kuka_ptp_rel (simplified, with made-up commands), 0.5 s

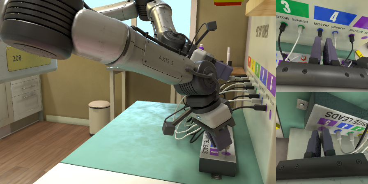R joints 92 24 -113 78 84 -44 27, 672 -96 73, 38 24 -89, -54 84 0, 10. L joints 107 17 -123 96 27 -61 -69, 680 53 217, 92 -3 -39, -3 -100 0, 10. Torso joints 382. Base. Camera 635 -706 323, -26 94 -22, 96 27 1

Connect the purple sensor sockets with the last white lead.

R: PTP_REL {A1 -0.92, A2 -0.79, A3 -2.06, A4 -0.88, A5 1.48, A6 0.13, A7 -0.72}
R: GRIP(0.3)
L: PTP_REL {A1 0.00, A2 0.05, A3 0.00, A4 0.34, A5 0.00, A6 -0.22, A7 0.12}
L: GRIP(0.3)
